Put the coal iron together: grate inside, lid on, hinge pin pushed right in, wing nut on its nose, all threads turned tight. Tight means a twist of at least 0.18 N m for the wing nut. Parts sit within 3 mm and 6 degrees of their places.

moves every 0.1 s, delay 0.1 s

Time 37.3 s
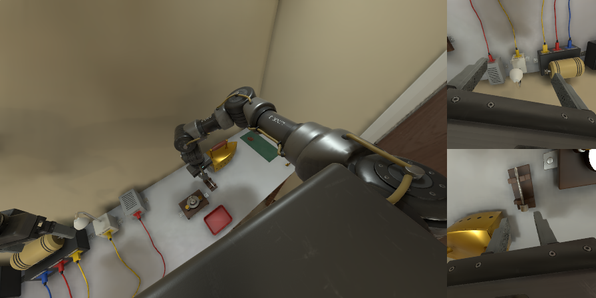C551 R475672347514598512426519436042e514572350 L381615264500600500404500473110e350524217

R501506500
R501517500
R501524500
R500526500e495515493
R501520500
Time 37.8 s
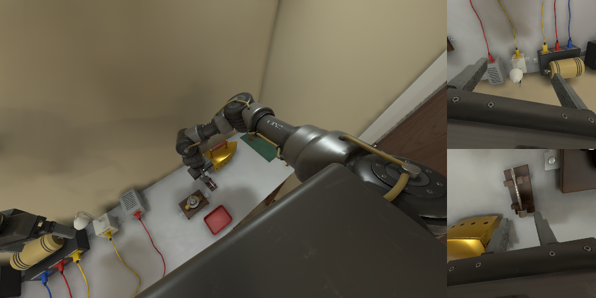C551 R475679347514598512426519436042e514576349 L381615264500600500404500473110e350524216

hold
R500502500
hold
R500500500500500500460
R500499500500500500460
R500499500500500500463
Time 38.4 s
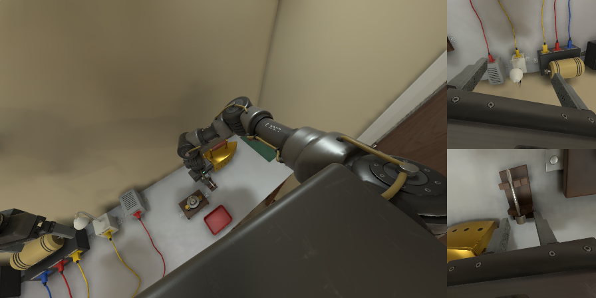C551 R475683347514598512426519436037e513579348 L381615264500600500404500473110e350524216

hold
hold
hold
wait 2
R500484500
R500467499500499500500
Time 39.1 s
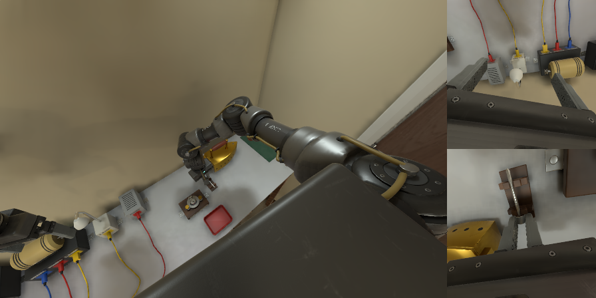C551 R475683347514598512426519436015e513579348 L381615264500600500404500473110e350524216

R502455499500492498500e503466511
R504452498499484496500e496455509
R508460498497474493500e492457505
R510472497496465491500e493467502
R511485497495460490500
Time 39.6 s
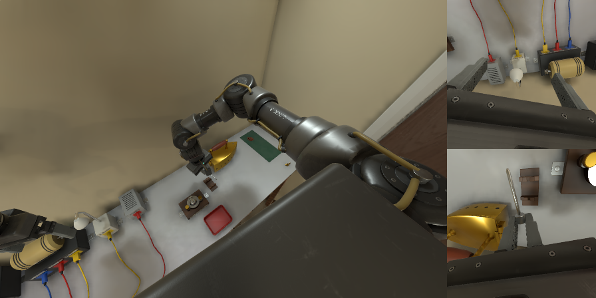C551 R476662347516598514443521421015e513561352 L381615264500600500404500473110e350524217

R511493497495460490500
R511499497494460489500
R512502497494460489500
R511503496493460489500e489494495
R511502496493460488500
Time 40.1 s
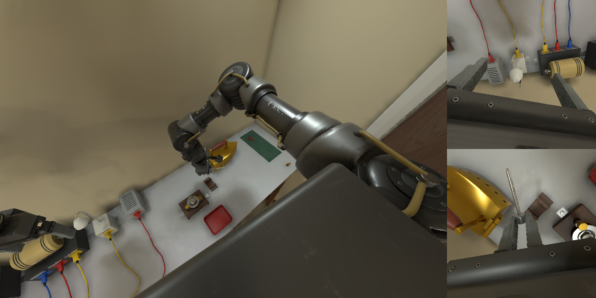C551 R482658345522596519514516402015e509555351 L381615264500600500404500473110e350524216

R511502497492461488500
R511503496491461487500
R511503497491461487500
R511502497491462487500
R511502496491462487500
